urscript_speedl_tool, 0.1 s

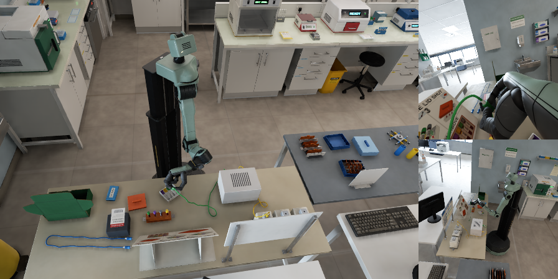R -126 1313 767, -25 60 -76, -97 -20 16, 2, tips 23 40 128, 24 69 130, 8 54 75, -13 52 67. Base. Camera 1571, 5 75 66, 100 -6 0

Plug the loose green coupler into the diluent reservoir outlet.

speedl(in_tool([0.000, 0.000, 0.000, 0.00, 0.00, 0.00]), a=5)
rq_move(255)
set_thumb([0.000, 0.000, 0.000])
set_index([0.000, 0.000, 0.000])
set_middle([0.000, 0.000, 0.000])
set_ring([0.000, 0.000, 0.000])
set_base([0.000, 0.000, 0.00])
